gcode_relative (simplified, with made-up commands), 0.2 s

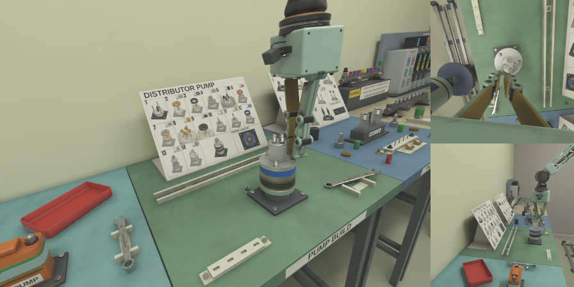R 590 -414 139, 0 0 -100, 38 -92 0, 11. Base. Camera 695 54 344, 17 -91 -37, -99 -15 -9

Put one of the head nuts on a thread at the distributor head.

G91 G1 X-0.8 Y1.7 Z0.0 A0.0 B0.0 C-13.1 S7.5
